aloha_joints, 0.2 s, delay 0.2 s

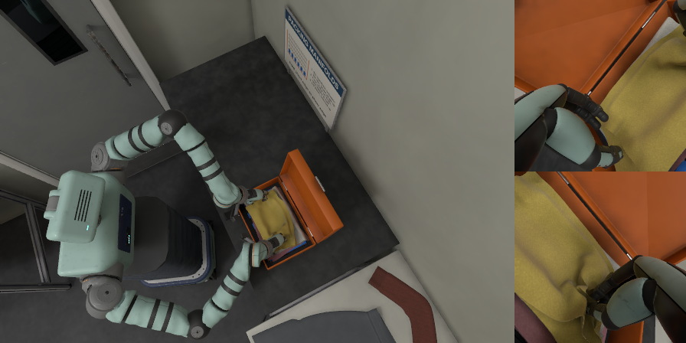R joints 67 38 -45 84 72 -81 51, 628 -99 69, 2 1 -100, 92 40 2, 0, tips 13 35 102, 17 46 105, 3 45 104. L joints 125 36 -120 96 -120 65 -92, 572 61 115, 0 0 -100, -97 -25 0, 33, tips 12 -17 104, 18 -62 105, 3 -62 105. Torso joints 225. Base. Camera 627 -246 1319, -3 33 -94, 99 -10 -7
[2.188, 0.632, -2.087, 1.670, -2.097, 1.128, -1.602, 0.41, 0.012, -0.017, 0.104, 0.018, -0.062, 0.105, 0.003, -0.062, 0.105, 1.170, 0.662, -0.779, 1.473, 1.260, -1.419, 0.892, 0.00, 0.013, 0.035, 0.102, 0.017, 0.046, 0.105, 0.003, 0.045, 0.104, 0.225, 0.000, 0.000, 0.000]

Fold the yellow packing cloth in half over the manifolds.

[2.109, 0.603, -2.098, 1.616, -2.125, 1.077, -1.595, 0.41, 0.012, -0.016, 0.104, 0.018, -0.061, 0.105, 0.003, -0.063, 0.105, 1.170, 0.662, -0.779, 1.474, 1.260, -1.419, 0.893, 0.00, 0.017, 0.058, 0.090, 0.017, 0.027, 0.096, 0.004, 0.038, 0.100, 0.225, 0.000, 0.000, 0.000]
